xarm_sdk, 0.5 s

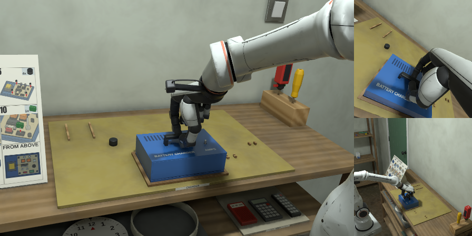R 530 -70 899, 6 -1 -100, 97 -22 6, 0, tips 25 50 153, 27 78 156, 9 64 89, -14 61 79, -31 59 72. Base. Camera -108 389 1310, 75 -52 -41, -53 -84 9
arm.set_servo_cartesian([529.9, -70.3, 899.4, 176.5, 0.1, 77.0])
arm.set_gripper_position(1)
arm.move_thumb(25.1, 49.7, 153.0)
arm.move_index(27.4, 78.3, 155.9)
arm.move_middle(9.3, 64.2, 88.9)
arm.move_ring(-14.3, 61.3, 79.4)
arm.move_little(-31.2, 59.4, 72.1)
base.move(0.0, 0.0, 0.0)

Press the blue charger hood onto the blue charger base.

arm.set_servo_cartesian([527.2, -69.7, 885.4, 177.0, 0.2, 77.0])
arm.set_gripper_position(0)
arm.move_thumb(26.9, 64.3, 147.7)
arm.move_index(28.5, 64.4, 149.4)
arm.move_middle(9.3, 63.4, 89.5)
arm.move_ring(-14.5, 61.6, 79.0)
arm.move_little(-30.4, 59.0, 72.2)
